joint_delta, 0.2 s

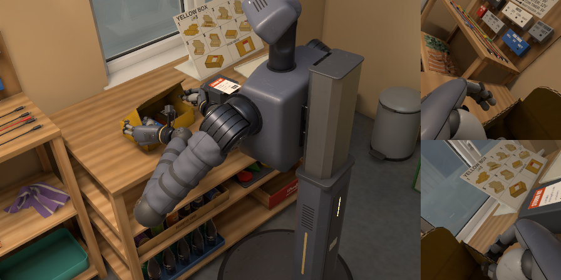R joints 24 18 -61 112 -50 -91 157, 551 -80 112, 94 28 -18, 28 -96 0, 0, tips 15 39 124, 18 53 126, 6 53 124, -10 43 56, -22 42 51. L joints 27 37 -61 119 -38 -79 164, 562 140 110, 88 -43 -19, -44 -90 0, 51, tips 15 -14 124, 24 -80 125, 7 -79 125, -10 -40 65, -22 -40 59. Torso joints 601. Base. Camera -571 940 1064, 55 -57 -62, -75 -66 -6

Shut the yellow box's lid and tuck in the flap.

R501500499496504503498500t500516494i501484493m500498499r500500500l500500500 L454537532531494569501500t500500500i500500500m500500500r500500500l501500501 B500500500
